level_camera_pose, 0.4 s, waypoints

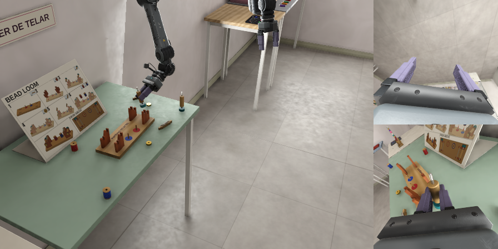R -221 853 1476, -62 48 -62, -62 19 76, 21. L 432 651 1666, 14 96 -25, 82 3 58, 94. Base. Camera 952, 1 57 82, 100 -1 0
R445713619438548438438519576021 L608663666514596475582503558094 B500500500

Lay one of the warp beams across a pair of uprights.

R445711613459570441465547581000 L608663667
